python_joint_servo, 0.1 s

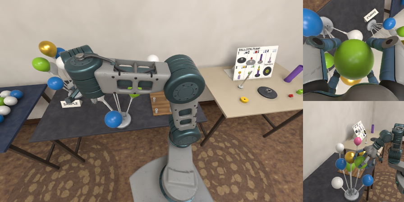R joints 28 -104 5 87 60 51 16, 500 245 1184, 59 14 -79, 80 -4 60, 89, tips 0 -53 157, 54 0 157, 0 55 158, -54 0 158. Torso joints 595. Base. Camera 13 136 1564, 62 -23 -75, -34 -94 0
arm.servo_j([0.480, -1.807, 0.093, 1.515, 1.052, 0.896, 0.281])
arm.gripper.move(0.089)
arm.move_thumb(0.000, -0.053, 0.157)
arm.move_index(0.054, 0.000, 0.157)
arm.move_middle(0.000, 0.055, 0.158)
arm.move_ring(-0.054, 0.000, 0.158)
torso.move(0.595)
base.move(0.000, 0.000, 0.000)

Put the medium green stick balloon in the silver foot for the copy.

arm.servo_j([0.364, -1.614, 0.238, 1.354, 1.066, 0.951, 0.243])
arm.gripper.move(0.074)
arm.move_thumb(0.000, -0.037, 0.154)
arm.move_index(0.030, 0.000, 0.152)
arm.move_middle(0.000, 0.030, 0.152)
arm.move_ring(-0.030, 0.000, 0.152)
